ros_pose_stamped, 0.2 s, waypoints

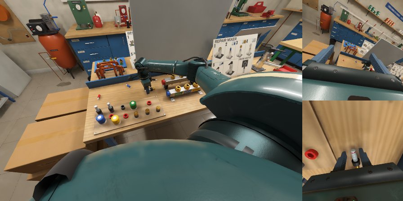R 544 -323 12, -3 -11 -99, 97 -23 0, 39. L 406 194 509, 88 -42 -23, -36 -90 25, 110. Base. Head -35 50. Camera 93 -45 519, 53 -37 -76, -58 -82 0
right_pose: {position: {x: 0.5440, y: -0.3234, z: 0.0116}, orientation: {x: 0.782, y: 0.621, z: -0.047, w: 0.035}}
right_gripper: {position: 0.0385}
left_pose: {position: {x: 0.4060, y: 0.1937, z: 0.5093}, orientation: {x: 0.782, y: -0.070, z: 0.581, w: 0.215}}
left_gripper: {position: 0.1100}
base: {forward: 0.0000, left: 0.0000, turn_left: 0.000}
head: {pan: -0.614, tilt: 0.864}

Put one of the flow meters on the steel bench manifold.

right_pose: {position: {x: 0.5441, y: -0.3236, z: 0.0120}, orientation: {x: 0.782, y: 0.621, z: -0.046, w: 0.035}}
right_gripper: {position: 0.0404}
left_pose: {position: {x: 0.4057, y: 0.1938, z: 0.5092}, orientation: {x: 0.782, y: -0.070, z: 0.581, w: 0.215}}
base: {forward: -0.0001, left: 0.0000, turn_left: 0.000}
head: {pan: -0.611, tilt: 0.863}
